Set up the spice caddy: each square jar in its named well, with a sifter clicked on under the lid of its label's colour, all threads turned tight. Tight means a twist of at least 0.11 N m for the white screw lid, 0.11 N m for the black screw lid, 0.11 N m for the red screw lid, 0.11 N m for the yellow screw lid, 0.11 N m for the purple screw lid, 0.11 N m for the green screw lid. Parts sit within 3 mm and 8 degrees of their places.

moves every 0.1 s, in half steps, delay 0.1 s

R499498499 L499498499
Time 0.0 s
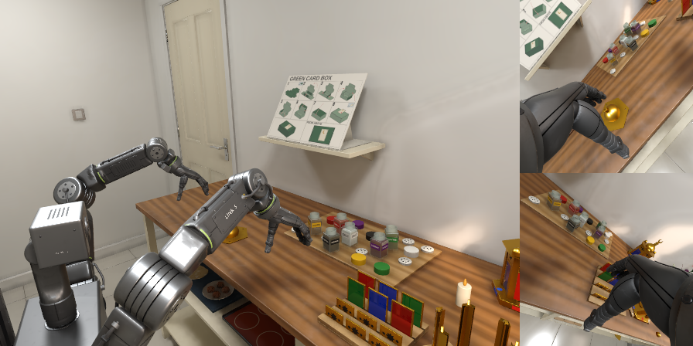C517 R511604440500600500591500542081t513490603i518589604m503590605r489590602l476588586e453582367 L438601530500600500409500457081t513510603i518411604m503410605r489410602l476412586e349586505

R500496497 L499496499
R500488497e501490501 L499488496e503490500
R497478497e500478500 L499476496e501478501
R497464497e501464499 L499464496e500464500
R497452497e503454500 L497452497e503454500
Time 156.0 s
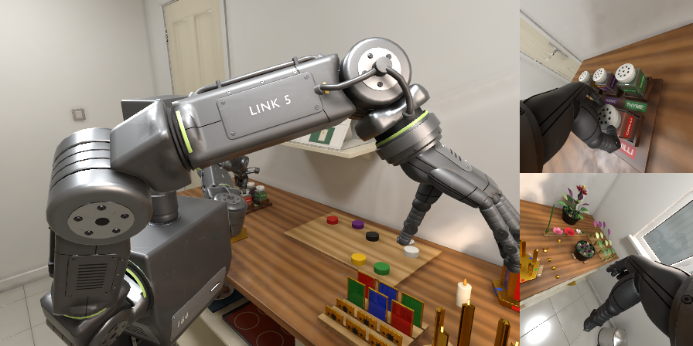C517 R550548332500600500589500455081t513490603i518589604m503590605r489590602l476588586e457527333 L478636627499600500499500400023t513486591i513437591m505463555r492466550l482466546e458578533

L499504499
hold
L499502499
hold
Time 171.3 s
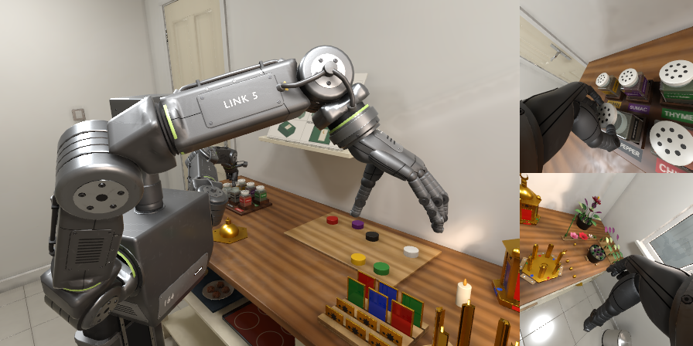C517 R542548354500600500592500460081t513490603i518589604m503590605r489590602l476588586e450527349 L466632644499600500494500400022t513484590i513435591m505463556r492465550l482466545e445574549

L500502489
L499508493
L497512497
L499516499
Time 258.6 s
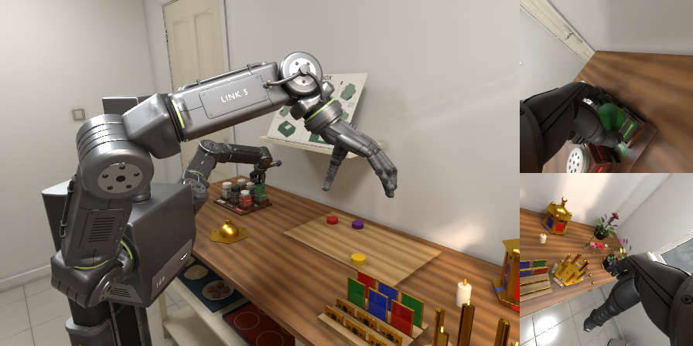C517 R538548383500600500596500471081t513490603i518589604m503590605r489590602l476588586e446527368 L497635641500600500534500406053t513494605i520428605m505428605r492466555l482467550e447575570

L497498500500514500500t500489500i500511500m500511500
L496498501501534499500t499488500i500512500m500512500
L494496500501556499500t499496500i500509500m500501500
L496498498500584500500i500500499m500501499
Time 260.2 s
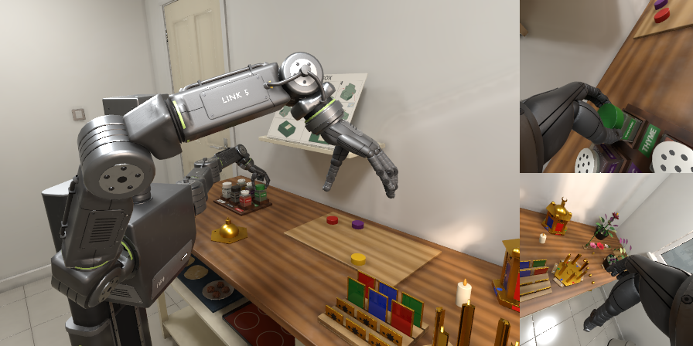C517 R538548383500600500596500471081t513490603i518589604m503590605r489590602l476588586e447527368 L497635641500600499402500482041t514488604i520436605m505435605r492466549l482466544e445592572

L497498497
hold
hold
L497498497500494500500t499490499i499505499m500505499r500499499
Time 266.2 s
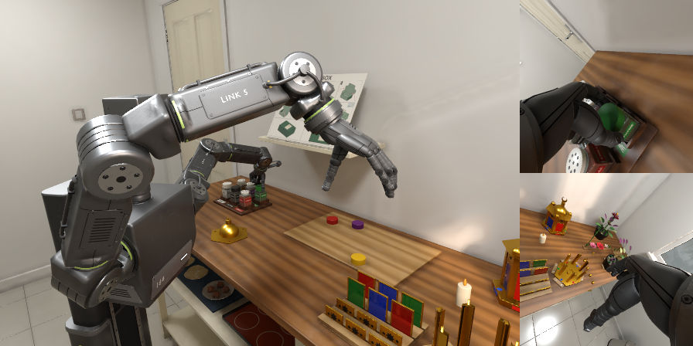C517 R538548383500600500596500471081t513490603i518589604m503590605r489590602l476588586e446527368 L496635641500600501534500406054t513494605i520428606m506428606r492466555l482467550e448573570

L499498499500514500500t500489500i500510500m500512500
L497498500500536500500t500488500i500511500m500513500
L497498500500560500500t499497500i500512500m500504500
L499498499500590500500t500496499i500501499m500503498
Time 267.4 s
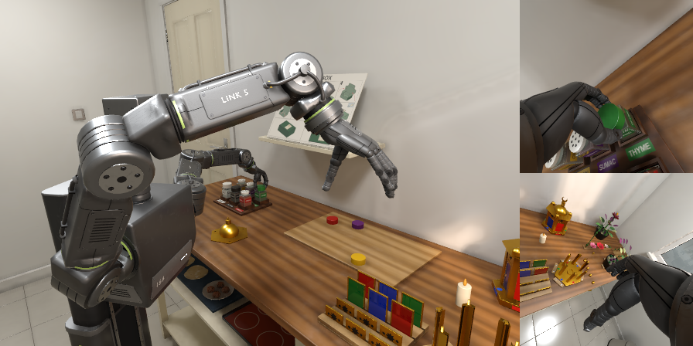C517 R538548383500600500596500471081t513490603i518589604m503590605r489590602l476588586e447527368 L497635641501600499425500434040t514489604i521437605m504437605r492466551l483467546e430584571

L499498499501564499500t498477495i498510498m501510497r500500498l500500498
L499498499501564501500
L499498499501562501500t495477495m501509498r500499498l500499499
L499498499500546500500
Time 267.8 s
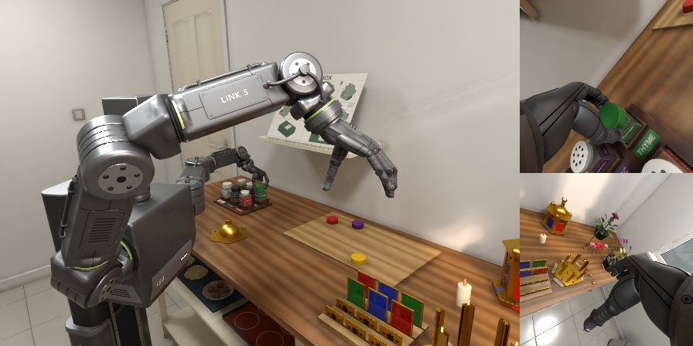C517 R538548383500600500596500471081t513490603i518589604m503590605r489590602l476588586e447527368 L496636641501600499406500465040t517489604i520437605m505437605r492466549l482467544e437591572

L499498496
L497498497500494500500t490477495r500499499l500499499
hold
L496498498t488477495i500510498r500499499
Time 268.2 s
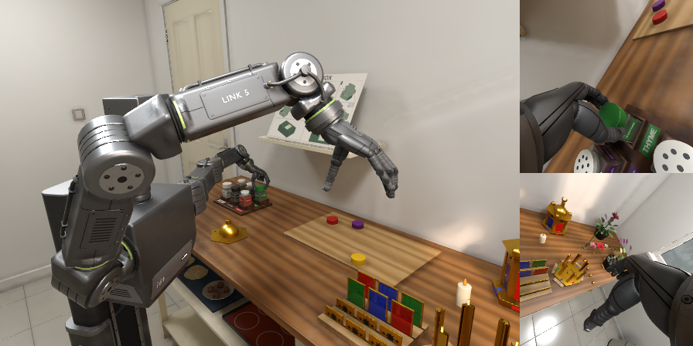C517 R538548383500600500596500471081t513490603i518589604m503590605r489590602l476588586e447527368 L497636642501600499402501482039t520489604i519437605m505438605r492465548l482466544e446592572

hold
Lt489477495l500499500
Lt494484498i500507499m501506498
Lt497495500i500502500m500502500l500501500
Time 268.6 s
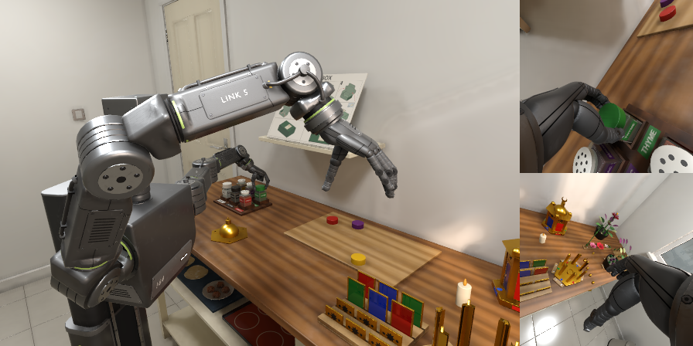C517 R538548383500600500596500471081t513490603i518589604m503590605r489590602l476588586e447527368 L497635641501600499403501477040t517489604i520437605m505437606r492464547l482465543e443592572

L497496500t500501500i500499500m500499500l500501500
Li500498500m500498500
L497492497t499501500i500498500m500498500
L497476494t499501500i500497500m500497500
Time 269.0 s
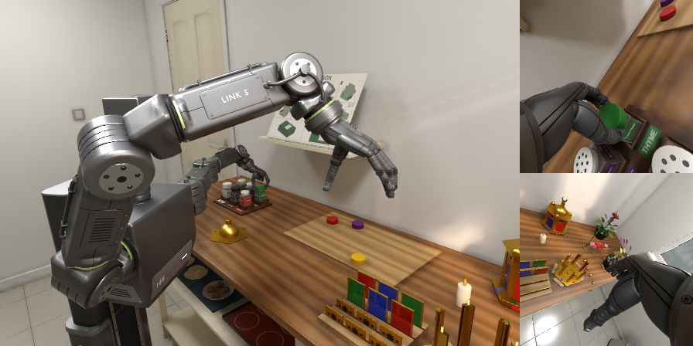C517 R538548383500600500596500471081t513490603i518589604m503590605r489590602l476588586e447527368 L497635642501600499403501477044t519492605i520435605m505436606r492464547l481466543e443592572

L500460489t498505500i500494500m500492500r500500501l501500501
L511452473501498501500t496511500i500489500m500487500r500501503l501500503
L524456455t496515499i500485500m500484499l500501502
L543466426500496500500i500486500m500486499r500501505l500501505
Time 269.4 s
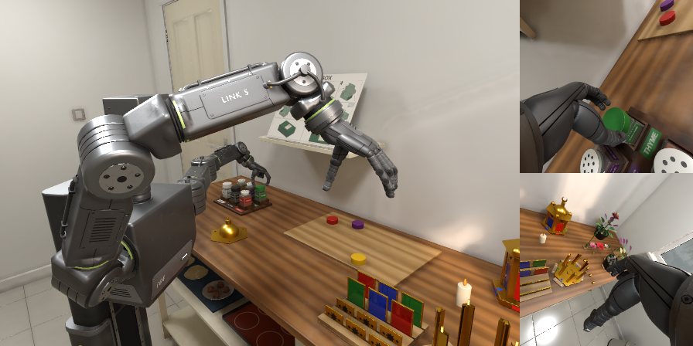C517 R538548383500600500596500471081t513490603i518589604m503590605r489590602l476588586e446527368 L497630640500600499403500477056t516497605i520428606m505428606r492465548l482466544e441589572

L559478405500494500500t498505500
L571492389499492499500r500500503
L580504383499492499500m500499500r500500502
L584514385499492499500r500500502l501500501
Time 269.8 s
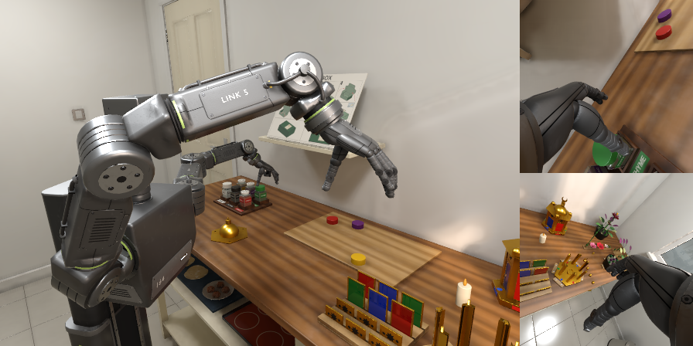C517 R538548383500600500596500471081t513490603i518589604m503590605r489590602l476588586e447527368 L506626627499600500403500474081t513508604i520414605m505414605r492466553l482467549e431585571

L588520386499494499500
L591524392499494499500
L593524395499494499500
L598524399499492499500
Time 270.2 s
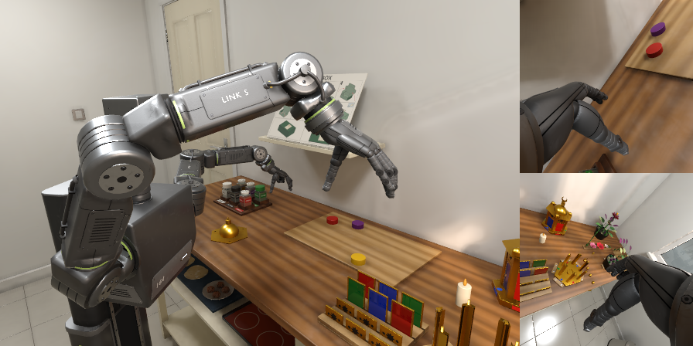C517 R538548383500600500596500471081t513490603i518589604m503590605r489590602l476588586e447527368 L521629609500600500405500470081t513507604i520414606m505414605r492466555l482467550e432582571

L600524402500492500500
L603524405500492500500
L606524408500494500500
L609524414499494499500
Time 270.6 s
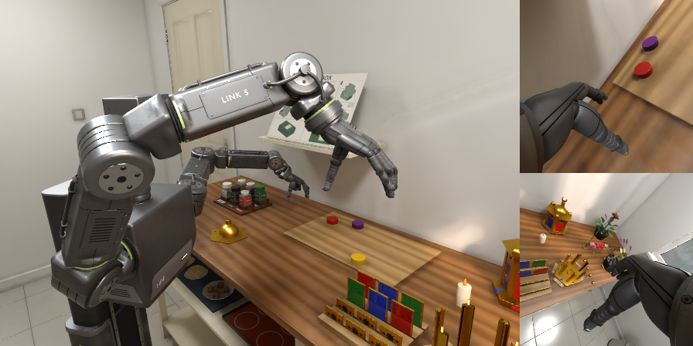C517 R538548383500600500596500471081t513490603i518589604m503590605r489590602l476588586e446527368 L538633593499600500406499466081t513507604i520414606m505414605r492466555l482467550e444581571

L610524418500492497500
L614524423501492499500
L617524425501492499500
L619524428500492500500
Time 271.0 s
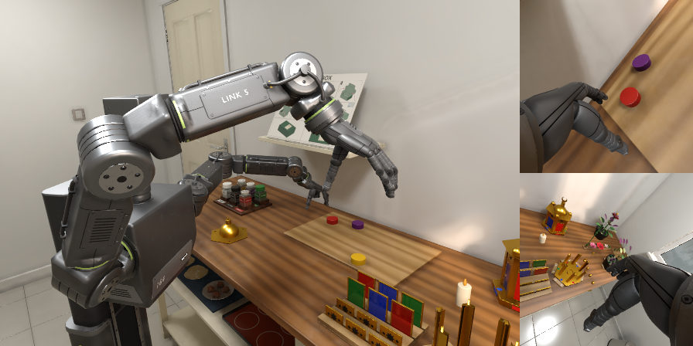C517 R538548383500600500596500471081t513490603i518589604m503590605r489590602l476588586e446527368 L557638580499600500407499462081t513507604i520414606m505414605r492466555l482467550e461587569

L621524433501492499500
L618524438501492499500
L610522445501494499500
L593520456501494499500
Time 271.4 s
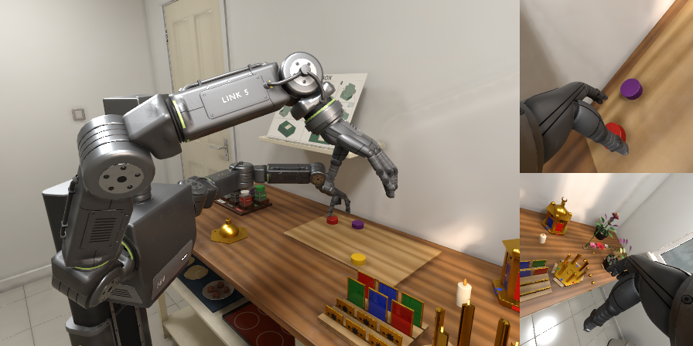C517 R538548383500600500596500471081t513490603i518589604m503590605r489590602l476588586e446527368 L578642569499600500409499458081t513507604i520414606m505414605r492466555l482467550e481596561

L572520468
L547518480
L526514489
L510508496
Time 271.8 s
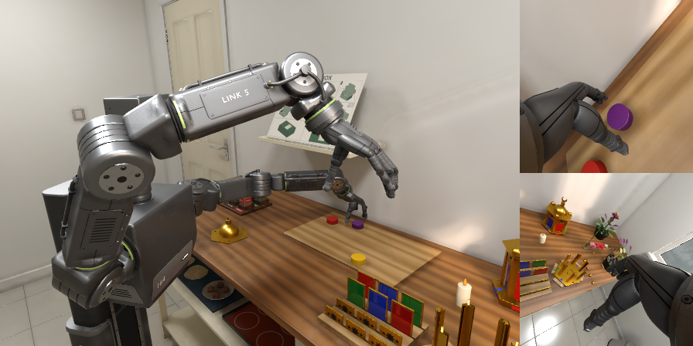C517 R538548383500600500596500471081t513490603i518589604m503590605r489590602l476588586e446527368 L592646562499600499410499455081t513507604i520414606m505414605r492466555l482467550e495601549

hold
hold
hold
L499514499t500496500i500501500m500504500
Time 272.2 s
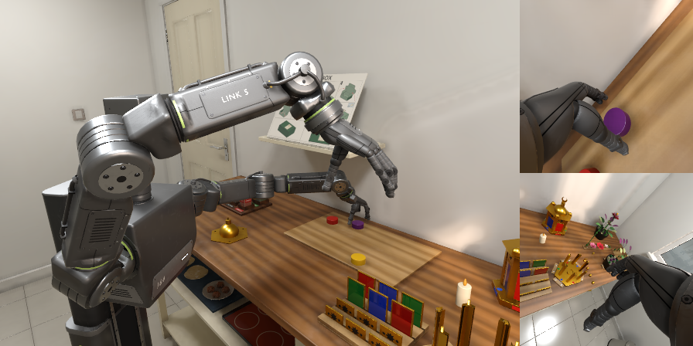C517 R538548383500600500596500471081t513490603i518589604m503590605r489590602l476588586e446527368 L594648562499600500410499455081t513507604i520414606m505414605r492466555l482467550e497601547

L499528499t500490500i500507500m500509500
L499528499t500487500i500510500m500512500
Lt499489500i500510499m500512500
Lt499488500i500510499m500512500
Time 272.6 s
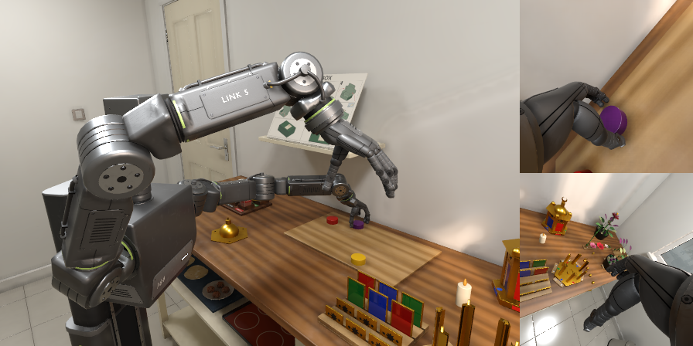C517 R538548383500600500596500471081t513490603i518589604m503590605r489590602l476588586e446527368 L594652562499600500410499456060t513496605i520423606m505424605r492466555l482467550e498603546

Lt500487500i500511500m500512500
L496498498t500488500i500513500m500512500
L496496498t500502500i500512500m500501500
L492482500500498500500t500497499i500500499m500501499e497486506
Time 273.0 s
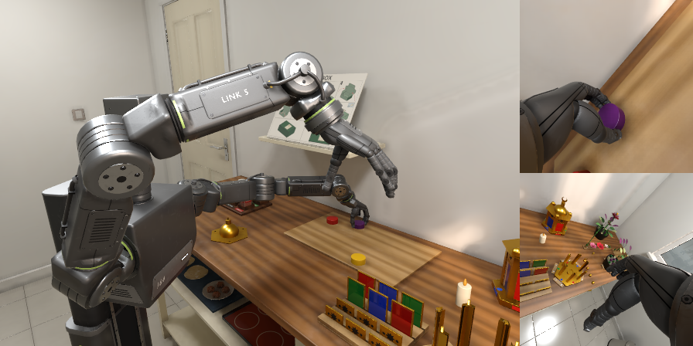C517 R538548383500600500596500471081t513490603i518589604m503590605r489590602l476588586e446527368 L594652562499600500410500455042t513489605i520435606m505435606r492466555l482467550e498603546

L483466502t501490499i499499500m500502499r500500499l500500499
L461450512500494500500t502483498i499500500m500505499r500500498l500500498
L436444522500488500500t501487499i499504500
L410450536500484500500t500488498i499507499m500508498r500500498l501500498
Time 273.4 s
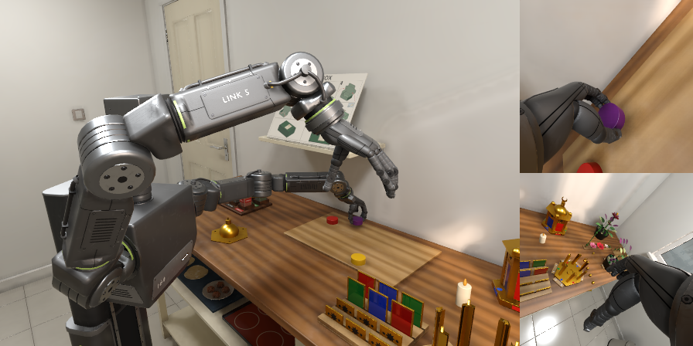C517 R538548383500600500596500471081t513490603i518589604m503590605r489590602l476588586e446527368 L591647563499600500411500454041t513487605i520433606m505433606r492466554l482467548e495600549

L393458547500480500500m500509498r500500498l501500498
L384466555499478501500r500500498
L381468560499478501500t500487498i500506499m500508498r500500498l500500498
L382470565499478501500
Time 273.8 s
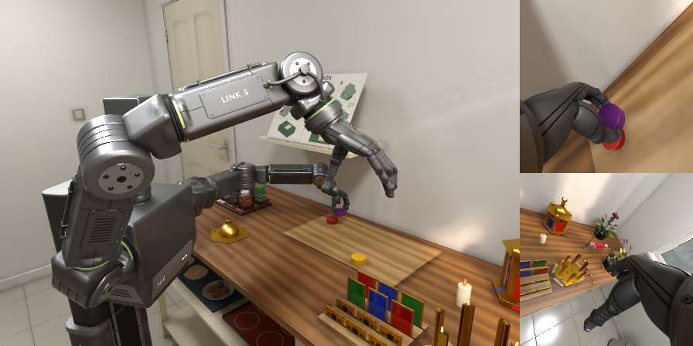C517 R538548383500600500596500471081t513490603i518589604m503590605r489590602l476588586e446527368 L574640571500600500417500444041t513488605i520434605m505435605r492466551l483467546e480595561

L383472569499478501500r500500498l500500498
L388472573499476501500
L389472578501476501500r500500498l500499498
L393472582501476501500e415466517
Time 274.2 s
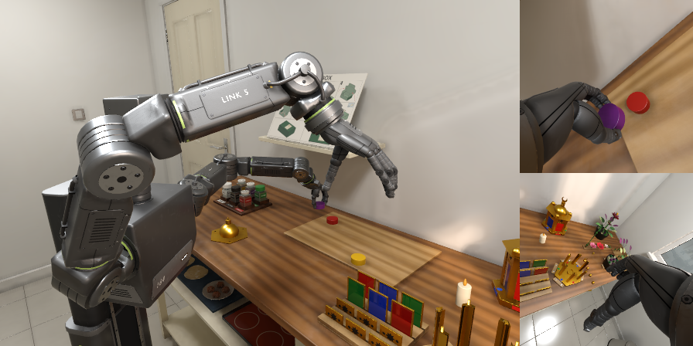C517 R538548383500600500596500471081t513490603i518589604m503590605r489590602l476588586e446527368 L555636582500600500425500434041t513488605i520435605m505435605r492466549l482467544e463588569

L397470586500478500500
L403472589499478501500r499499499l500499499
L405472592499478501500
L410472597500476500500
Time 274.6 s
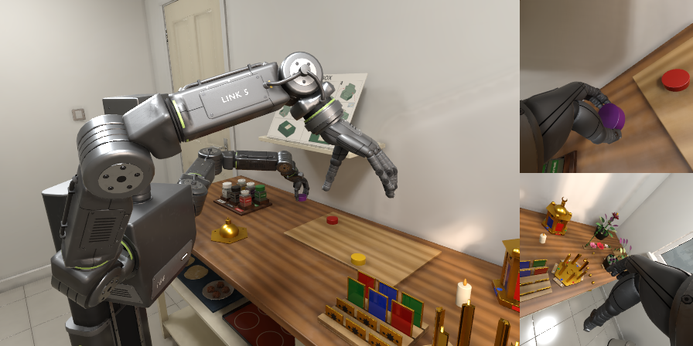C517 R538548383500600500596500471081t513490603i518589604m503590605r489590602l476588586e446527368 L538632597500600500434500425041t513488605i520435605m505435605r492465548l482465543e449582571

L414472598500478500500
L421474597500478500500r500499499
L430476591501480501500
L443484576501484501500
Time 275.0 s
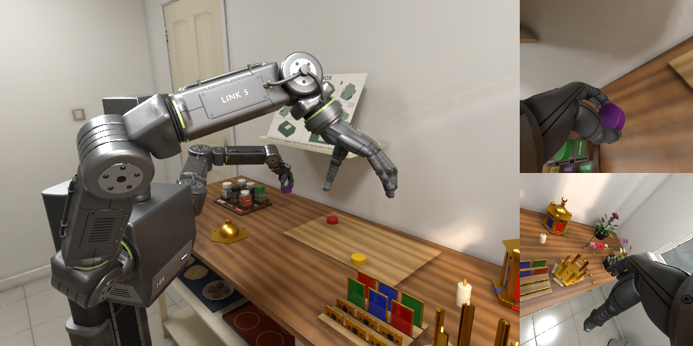C517 R538548383500600500596500471081t513490603i518589604m503590605r489590602l476588586e446527368 L524628613500600499445499417041t513488605i520435605m505435605r491465547l482465543e440578571

L456492561501486501500
L472504537
L484510521
hold
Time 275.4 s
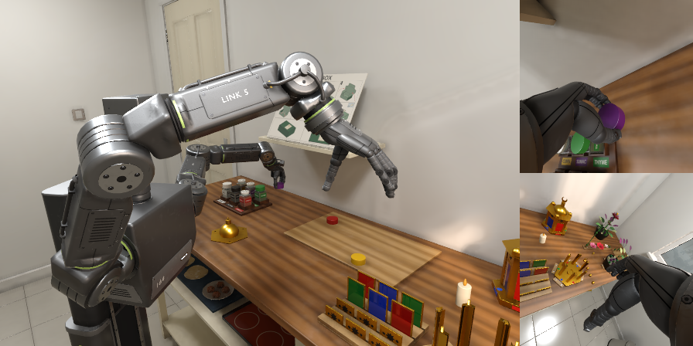C517 R538548383500600500596500471081t513490603i518589604m503590605r489590602l476588586e446527368 L518627623499600499451499413041t513488605i520435605m505435605r491464547l482465542e437578571

hold
L497500500
hold
hold
B497502501
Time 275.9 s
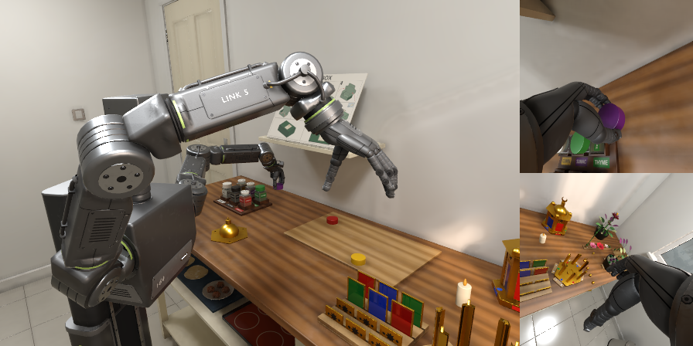C517 R538548383500600500596500471081t513490603i518589604m503590605r489590602l476588586e446527368 L517628623499600500451499413041t513488605i520435605m505435605r491464547l482465542e437578571

B487510505
B474519511
B464527515
B458532517
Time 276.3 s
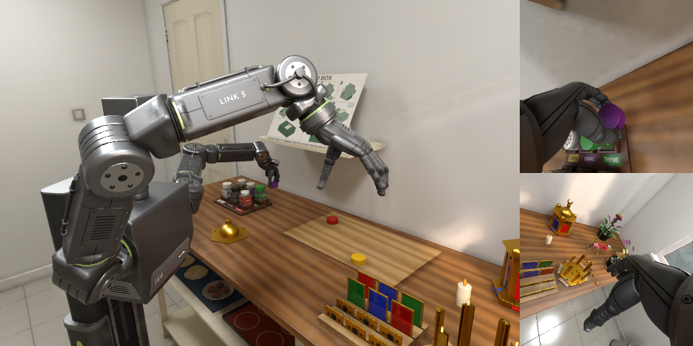C517 R535549391499600501596501473081t513490603i518589604m503590605r489590602l476588586e443527374 L509627632499600500453500412041t513488605i520435605m505435605r491464547l482465542e432578576

B457532517
B462528515
B473520511
B487510506
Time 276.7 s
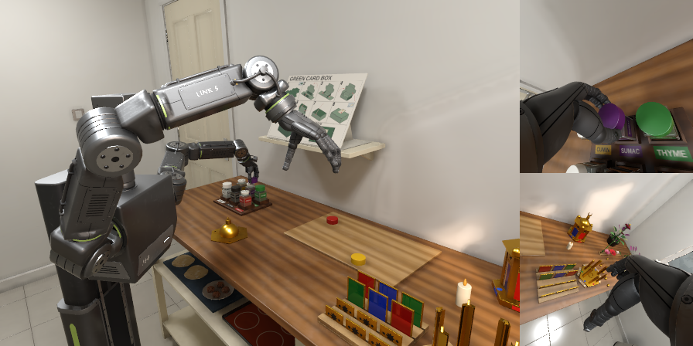C517 R523548417500600499598500478081t513490603i518589604m503590605r489590602l476588586e434527393 L486629655499600499457499410041t513488605i520435605m505435605r491464547l482465542e412578595

hold
hold
hold
hold
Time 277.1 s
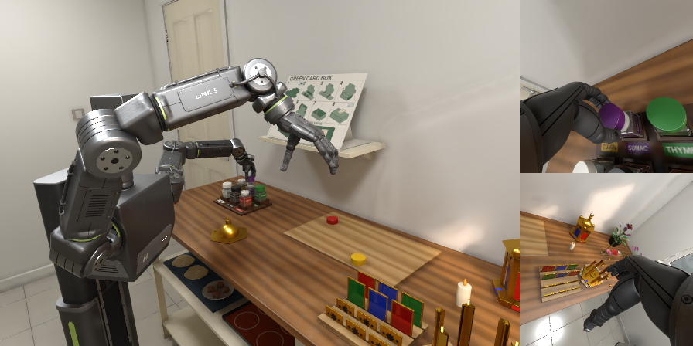C517 R523549417500600500598500478081t513490603i518589604m503590605r489590602l476588586e432527396 L484627656499600500458499409041t513488605i520435605m505435605r491464547l482465542e408578598

hold
hold
hold
hold
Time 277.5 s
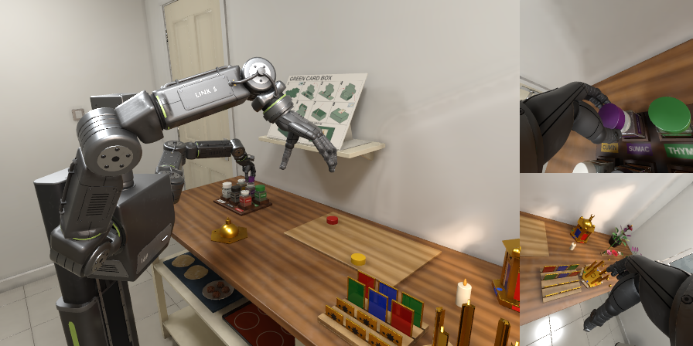C517 R522548419500600500598500478081t513490603i518589604m503590605r489590602l476588586e432527397 L484628657499600499458499409041t513488605i520435605m505435605r491464547l482465542e408578598

hold
hold
hold
hold
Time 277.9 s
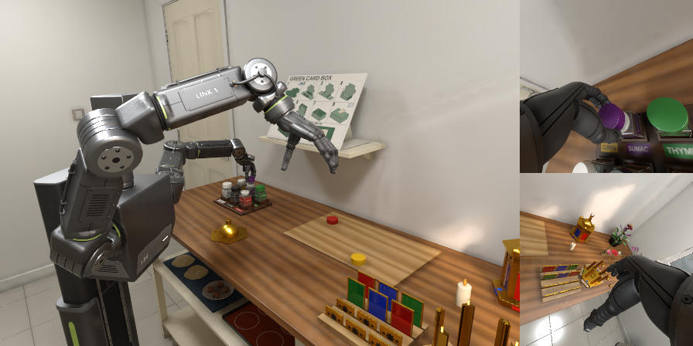C517 R523548418500600500598500478081t513490603i518589604m503590605r489590602l476588586e432527397 L484628656499600500458499409041t513488605i520435605m505435605r491464547l482465542e408578598

L500502497
L502508496
L502512496
L499512496
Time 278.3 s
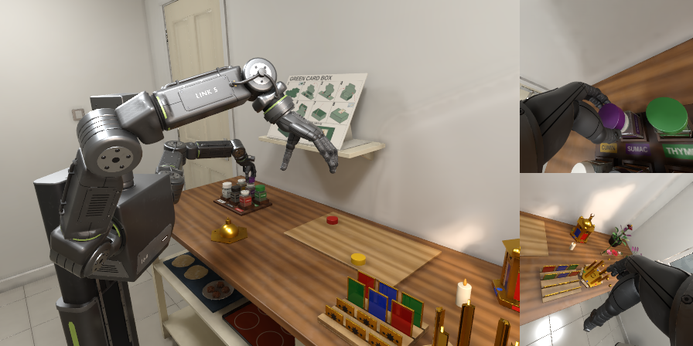C517 R523548418500600500598500478081t513490603i518589604m503590605r489590602l476588586e432527397 L484629656499600500458499409041t513488605i520435605m505435605r491464547l482465542e409578598

L497512497
L497512497
L499512499
L499510499
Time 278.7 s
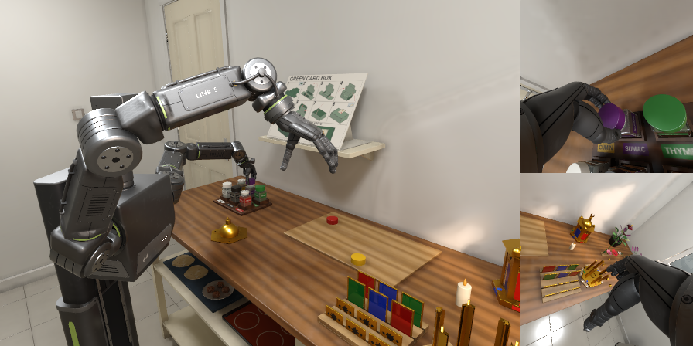C517 R523548418500600500598500478081t513490603i518589604m503590605r489590602l476588586e432527397 L484631656499600500458499409041t513488605i520435605m505435605r491464547l482465542e409578598

L497510500
L496508498
L496508498
L497506497
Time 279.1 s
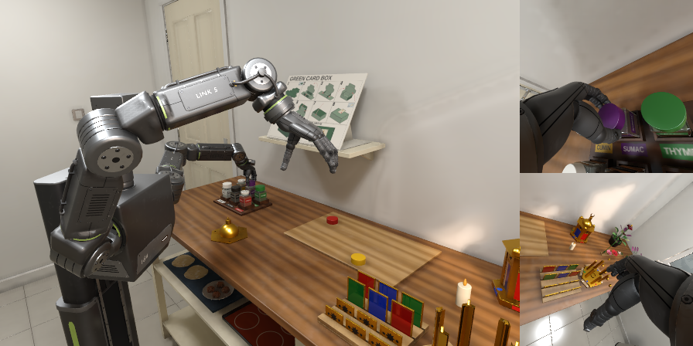C517 R523548418500600500598500478081t513490603i518589604m503590605r489590602l476588586e432527397 L484633656499600500458499409041t513488605i520435605m505435605r491464547l482465542e409579598

hold
L499500499
hold
Li498505499m501507498r500499500
hold
L499500499500506500500
L499500501500518500500
